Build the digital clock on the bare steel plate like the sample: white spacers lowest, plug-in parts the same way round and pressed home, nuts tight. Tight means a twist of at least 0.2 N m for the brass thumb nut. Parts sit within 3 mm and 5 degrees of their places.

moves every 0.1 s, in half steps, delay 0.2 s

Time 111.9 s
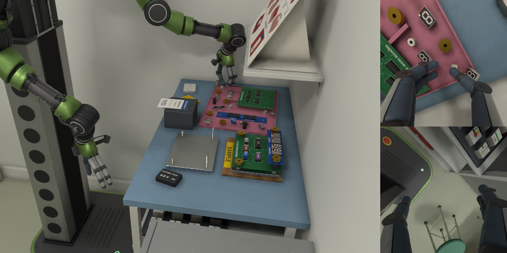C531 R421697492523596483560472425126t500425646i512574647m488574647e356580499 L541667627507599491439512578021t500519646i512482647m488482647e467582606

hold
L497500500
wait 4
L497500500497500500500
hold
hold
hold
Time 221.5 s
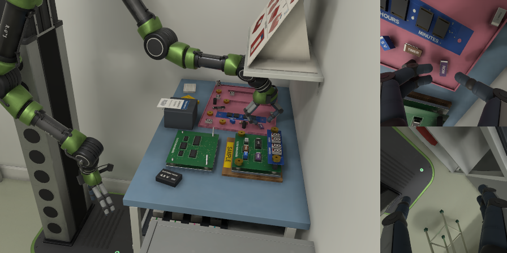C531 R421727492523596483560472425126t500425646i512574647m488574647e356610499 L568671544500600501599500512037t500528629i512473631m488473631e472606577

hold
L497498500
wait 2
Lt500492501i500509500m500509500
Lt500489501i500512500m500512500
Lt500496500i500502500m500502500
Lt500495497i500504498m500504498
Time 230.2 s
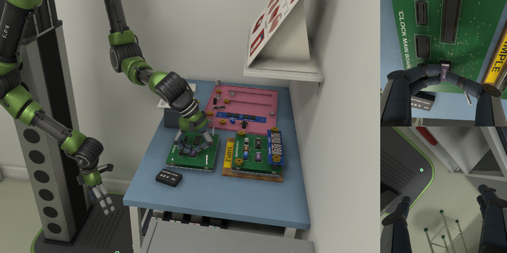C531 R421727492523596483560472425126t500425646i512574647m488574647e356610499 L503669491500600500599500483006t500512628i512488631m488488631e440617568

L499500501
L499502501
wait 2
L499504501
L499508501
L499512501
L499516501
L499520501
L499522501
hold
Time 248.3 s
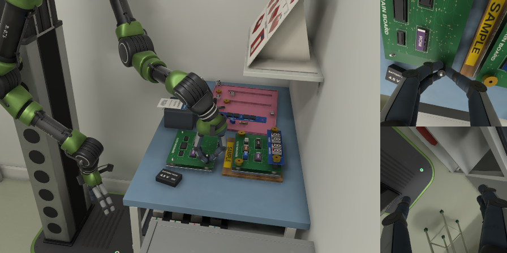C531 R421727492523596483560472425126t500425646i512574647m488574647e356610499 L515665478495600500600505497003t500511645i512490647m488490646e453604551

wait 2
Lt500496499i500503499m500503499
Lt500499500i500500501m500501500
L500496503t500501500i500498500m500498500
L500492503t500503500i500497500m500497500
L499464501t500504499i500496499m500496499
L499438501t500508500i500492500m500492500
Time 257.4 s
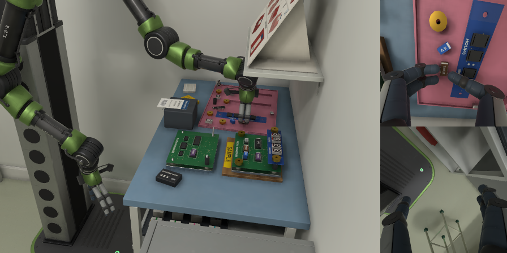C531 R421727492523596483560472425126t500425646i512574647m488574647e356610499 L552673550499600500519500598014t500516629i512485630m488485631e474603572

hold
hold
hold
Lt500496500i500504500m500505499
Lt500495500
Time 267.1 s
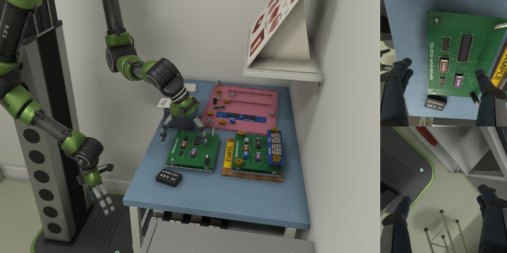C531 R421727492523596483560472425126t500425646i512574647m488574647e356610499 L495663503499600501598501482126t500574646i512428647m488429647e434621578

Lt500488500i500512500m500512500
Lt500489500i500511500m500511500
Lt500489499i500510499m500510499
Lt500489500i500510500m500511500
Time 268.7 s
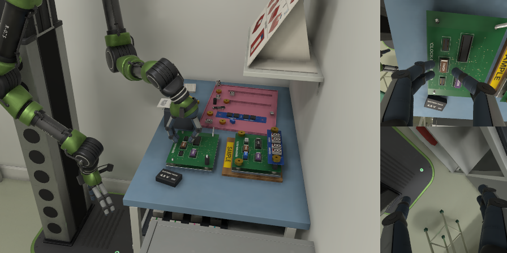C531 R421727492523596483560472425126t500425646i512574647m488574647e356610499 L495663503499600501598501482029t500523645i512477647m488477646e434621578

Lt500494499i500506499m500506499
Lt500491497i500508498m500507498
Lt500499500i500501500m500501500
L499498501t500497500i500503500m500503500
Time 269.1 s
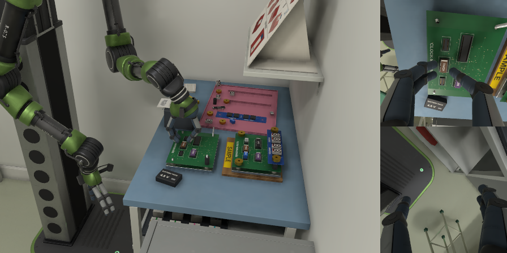C531 R421727492523596483560472425126t500425646i512574647m488574647e356610499 L495663503499600501598501482017t500517644i512483646m488483645e434621578

Lt500505502i500497501m500498501
L503492514500496500500i500498501
L508482537500486500500m500498501
L518468569499474499500
L528454605499460499500
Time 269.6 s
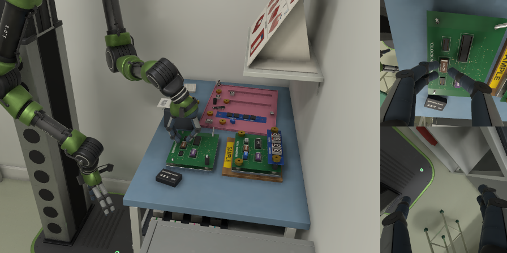C531 R421727492523596483560472425126t500425646i512574647m488574647e356610499 L496661504499600501599501485020t500519645i512482647m488482646e434621579

L538448629500450500500
L545446642500446500500
L549454646500444500500
L549466649501444499500
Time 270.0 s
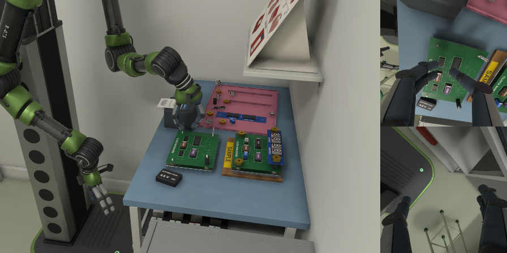C531 R421727492524596483560472425126t500425646i512574647m488574647e356610499 L501653523499600500599501510021t500519645i512482647m488481647e432623586

L551478650503444500500
L551490653503444500500
L553496653500444500500
L552500654500444500500
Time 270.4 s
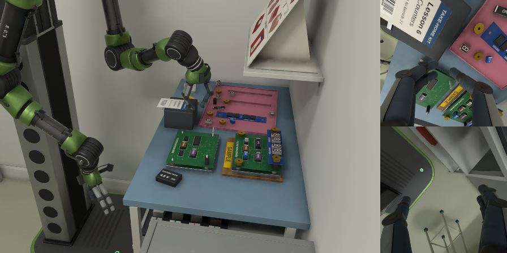C531 R421727492524596483560472425126t500425646i512574647m488574647e356610499 L509649545499600500593501538021t500519645i512482647m488482647e431623592

L552510651500442500500
L552526649501440501500
L551546633503440500500
L545564613503442500500
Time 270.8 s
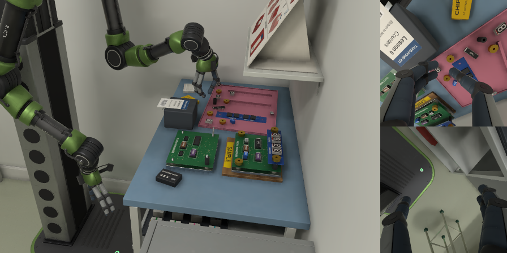C531 R421727492524596483560472425126t500425646i512574647m488574647e356610499 L519650574499600498572502569021t500519645i512482647m488482647e432624595

L535568586503450497500
L525560562503460497500
L515542538503474497500
L507522521
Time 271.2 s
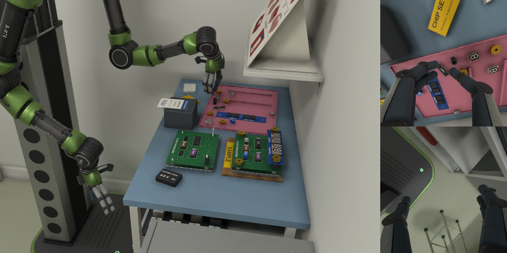C531 R421727492523596483560472425126t500425646i512574647m488574647e356610499 L525660589499600499550501587021t500519645i512482647m488482647e435623596

hold
hold
hold
hold
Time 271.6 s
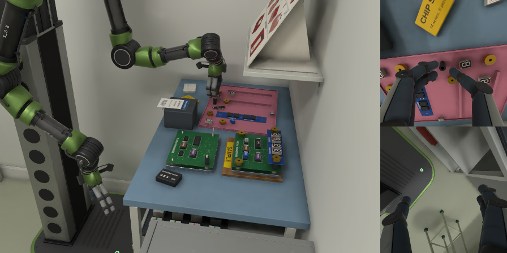C531 R421727492523596483560472425126t500425646i512574647m488574647e356610499 L526664593500600500543500590021t500519645i512482647m488482647e436623596

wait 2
L500508500t500499500i500502500m500502500
L501518499t500495499i500505499m500505499
L501528499t500498499i500502499m500502499
L501532499t500494498i500505498m500505498
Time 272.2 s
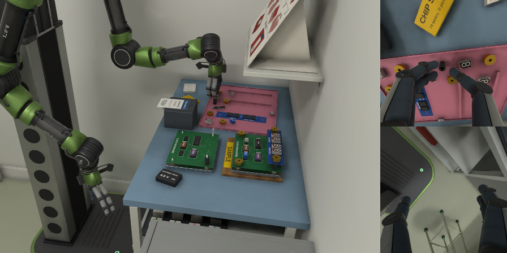C531 R421727492523596483560472425126t500425646i512574647m488574647e356610499 L526665593500600500543500590018t500518645i512483647m488483647e436623596

L501526499t500501501i500499501m500499501
L500520500i500498501m500498501
L500510500
hold
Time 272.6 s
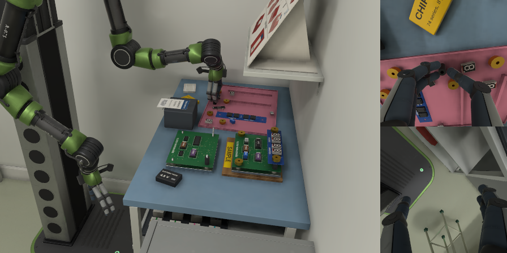C531 R421727492523596483560472425126t500425646i512574647m488574647e356610499 L527670593500600500543500590014t500516645i512485646m488485646e436623596

Lt500501500
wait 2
Lt500495500i500505500m500505500
hold
Li500505500m500505500
Lt500495500i500505500m500505500
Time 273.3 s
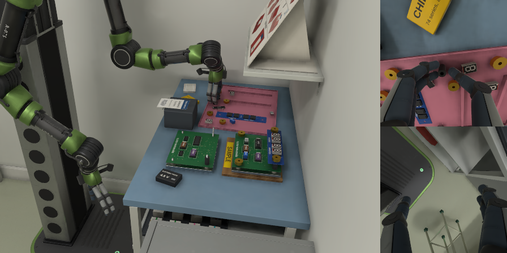C531 R421727492523596483560472425126t500425646i512574647m488574647e356610499 L527670593500600500543500590011t500514645i512487647m488486647e436623596

Lt500495500i500505500m500505500
Lt500501500i500501500m500505500
Lt500497499i500502499m500502499
Lt500494497i500505498m500504498
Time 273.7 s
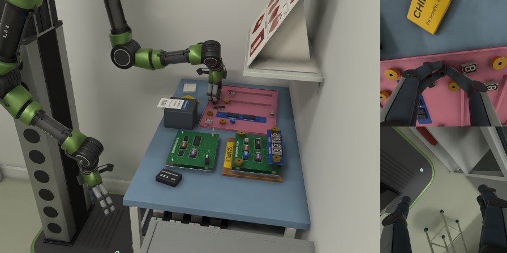C531 R421727492523596483560472425126t500425646i512574647m488574647e356610499 L527670593500600500543500590005t500512646i512489647m488490647e436623596

Lt500491496i500505497m500504497
Lt500494497i500504498m500504498
Lt500494498i500505498m500505498
hold
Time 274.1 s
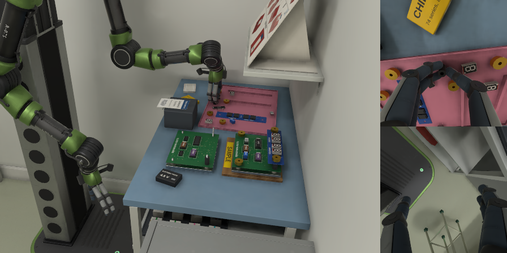C531 R421727492523596483560472425126t500425646i512574647m488574647e356610499 L527670593500600500543500590004t500511645i512490646m488490647e436623596

hold
L497478494500502500500t500494498i500506498m500506498
L496456482500510500500
L493444445500532500500
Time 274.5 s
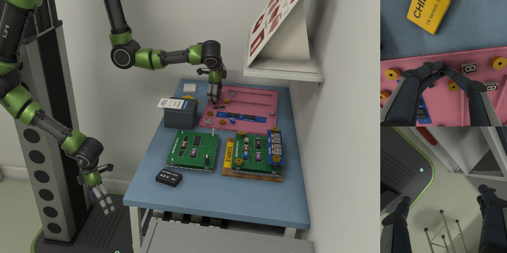C531 R421727492523596483560472425126t500425646i512574647m488574647e356610499 L527670593500600500543500590004t500511645i512490646m488490647e436623596

L489448407500556500500t500493497
L486460378500574500500
L485470366500584500500
L483476361500586500500t500492497i500507498m500507497
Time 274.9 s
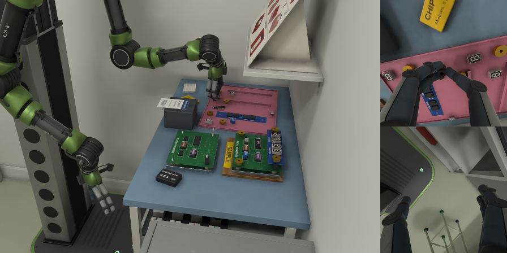C531 R421727492523596483560472425126t500425646i512574647m488574647e356610499 L526661580500600500565500576003t500511645i512490646m488490647e435623595

L483480359499588501500
L483480359499586501500
L483480359499586501500i500507497
L483482359499586501500
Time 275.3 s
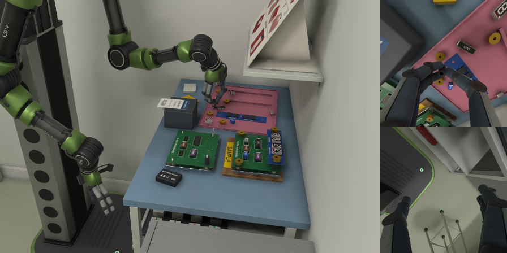C531 R421727492523596483560472425126t500425646i512574647m488574647e356610499 L523658556500600501594500535003t500511645i512491647m488490646e435623592

L485482360497586500500
L486486370497580500500
L488490385497572500500
L490496411497556500500
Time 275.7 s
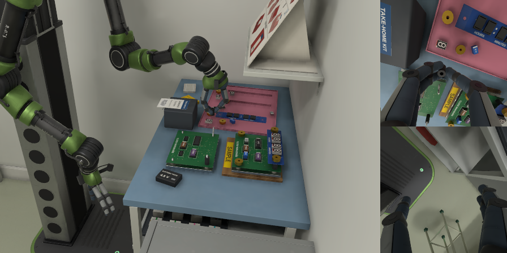C531 R421727492523596483560472425126t500425646i512574647m488574647e356610499 L521655535500600501600501492003t500511645i512491647m488490646e438622586

L493500434497542500500
L496502462
hold
hold
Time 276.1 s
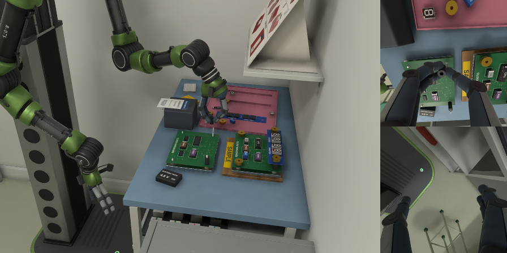C531 R421727492523596483560472425126t500425646i512574647m488574647e356610499 L520654519500600501591500459003t500511645i512491647m488490646e441620582

L499498501
hold
hold
hold
hold
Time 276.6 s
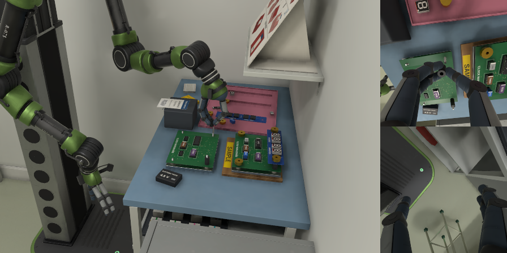C531 R421727492523596483560472425126t500425646i512574647m488574647e356610499 L520654519500600500591500458003t500511645i512491647m488490646e441620582

hold
L499500501500502500500
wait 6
L501500501
L506502503503500503500
L510504504503500506500
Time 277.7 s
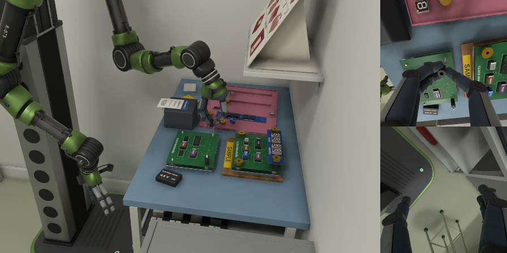C531 R421727492523596483560472425126t500425646i512574647m488574647e356610499 L520655519500600500591500458003t500511645i512491647m488490646e441620582

L511504506504500507500
L510506504503500506500
L506508503
L501508501501500501500
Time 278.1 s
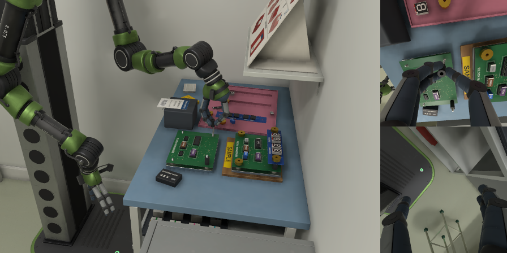C531 R421727492523596483560472425126t500425646i512574647m488574647e356610499 L521656519496600502590504458003t500511645i512491647m488490646e444619580

L499508501
L499508501
L499510501
L499508501
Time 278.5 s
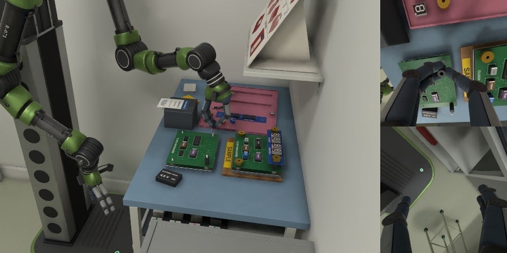C531 R421727492523596483560472425126t500425646i512574647m488574647e356610499 L522657520495600503590505458003t500511645i512491647m488490646e444619580

hold
hold
hold
L499508501
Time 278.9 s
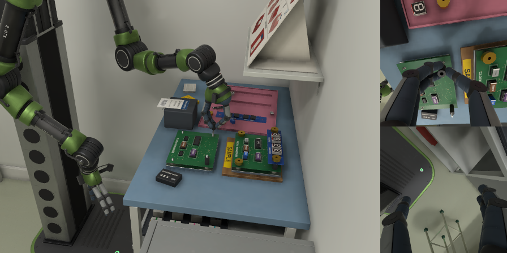C531 R421727492523596483560472425126t500425646i512574647m488574647e356610499 L522658520496600503590505458003t500511645i512491647m488490646e444619580

L499518501
L499530501
L499536501
L499532501
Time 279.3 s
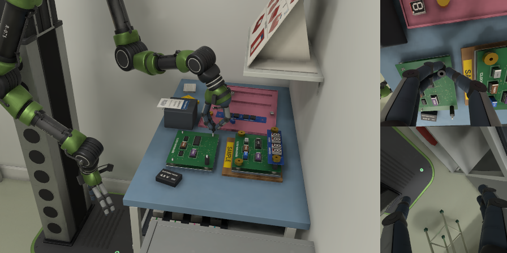C531 R421727492523596483560472425126t500425646i512574647m488574647e356610499 L522661520495600503590505458003t500511645i512491647m488490646e444619580

L499524501
hold
hold
hold
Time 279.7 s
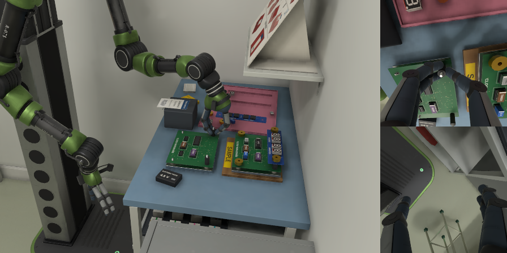C531 R421727492523596483560472425126t500425646i512574647m488574647e356610499 L522666520496600503590505458003t500511645i512491646m488491646e443620581

Lt500494498i500505498m500505498
L499498501t500498499i500502499m500502499
Lt500501500i500499500m500499500
L499496501t500502500i500498500m500498500
L499488501t500503500i500497500m500497500
L499478501t500504500i500496500m500496500
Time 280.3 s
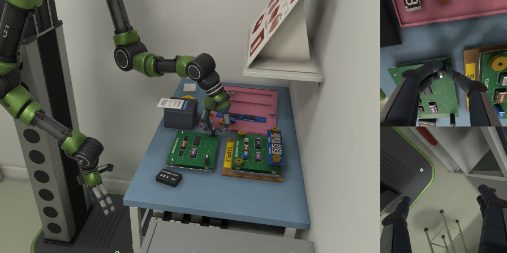C531 R421727492523596483560472425126t500425646i512574647m488574647e356610499 L522665520495600503590505458006t500512645i512489647m488489647e443620581

L500466500t500507500i500491500m500492500
L500458500i500493500m500494500
L499460501
L500466503499500501500i500499500
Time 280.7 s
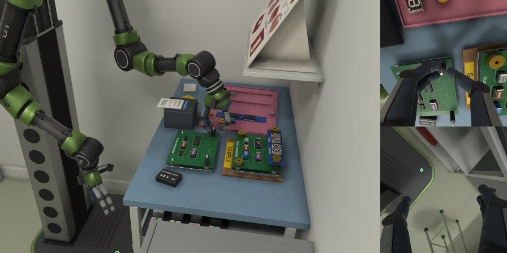C531 R421727492523596483560472425126t500425646i512574647m488574647e356610499 L522662520496600503590505458017t500518645i512484647m488484647e444620580

L511470514497496500500
L528470528494492497500
L556482554490484496500
L579500574487478496500
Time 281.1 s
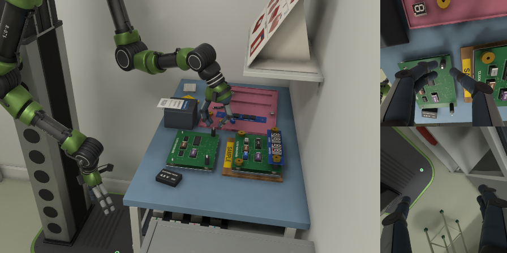C531 R421727492523596483560472425126t500425646i512574647m488574647e356610499 L524655521496600501591504459022t500520645i512481647m488481647e445619581

L596516588487474496500
L602526594487474496500
L602530594486474494500
L602532594486474494500
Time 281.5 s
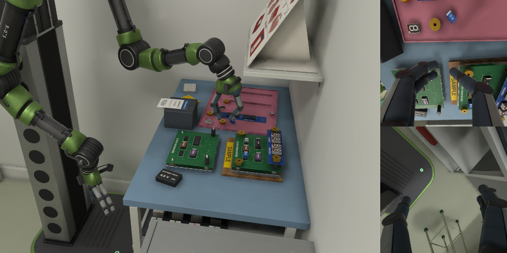C531 R421727492523596483560472425126t500425646i512574647m488574647e356610499 L536656532498600495595501470022t500520645i512481647m488481647e449619584

L602532594486472494500
L602530594487472496500
L602526594486472497500
L600522592486472497500
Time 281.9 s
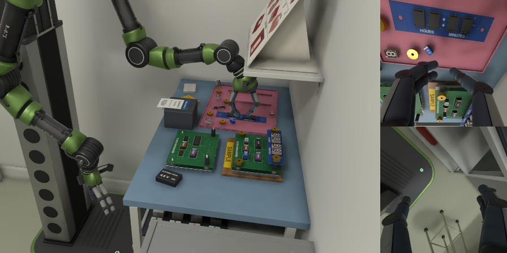C531 R421727492523596483560472425126t500425646i512574647m488574647e356610499 L554662548502599486599496485022t500520645i512481647m488481647e456617588

L595514586487474499500
L585506577490478499500
L568496560492482500500
L548492543494488500500
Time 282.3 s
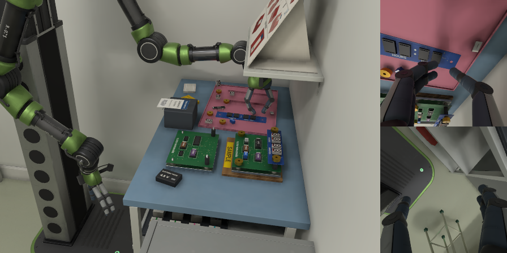C531 R421727492523596483560472425126t500425646i512574647m488574647e356610499 L571666563505598479600495502022t500520645i512481647m488481647e467612591

L527490524497492500500
hold
hold
hold
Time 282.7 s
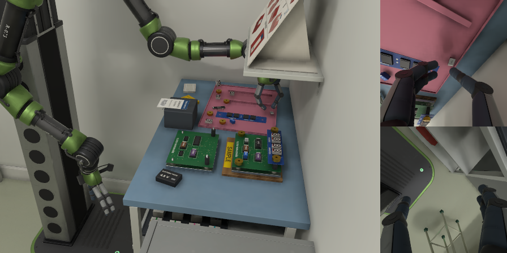C531 R421727492523596483560472425126t500425646i512574647m488574647e356610499 L579665570506597476600496509022t500520645i512481647m488481647e473609593

hold
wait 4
L499504501
L496512501
L496520501
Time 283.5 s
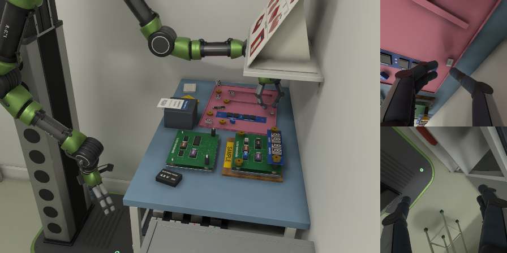C531 R421727492523596483560472425126t500425646i512574647m488574647e356610499 L579665570506597476600496509022t500520645i512481647m488481647e473609593

L494526500501500501500
L496524501
L497516500
hold
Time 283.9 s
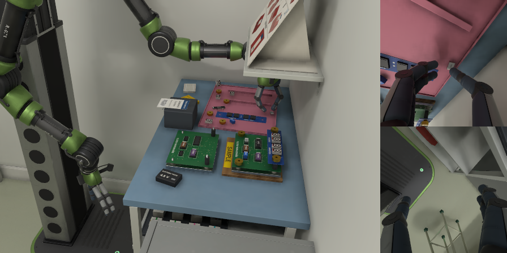C531 R421727492523596483560472425126t500425646i512574647m488574647e356610499 L579669570506597477600496509022t500520645i512481647m488481647e473609593

hold
L497502500
hold
hold
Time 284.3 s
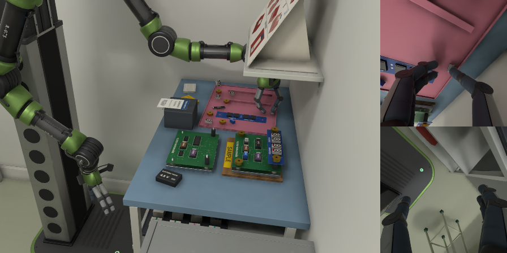C531 R421727492523596483560472425126t500425646i512574647m488574647e356610499 L579669570506597477600496509021t500520645i512481647m488481647e473609593

L493502501499500501500t500501501
L484502504
L475502506
L466504508
L467504507
L475504506t500499500
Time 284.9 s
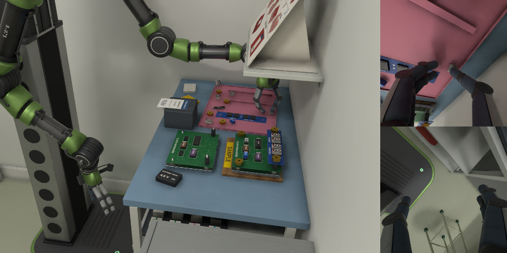C531 R421727492523596483560472425126t500425646i512574647m488574647e356610499 L577669571506597476600496509023t500521646i512481647m488481647e470611594

hold
hold
hold
L511490497524510499500t500499500i500501500m500501500
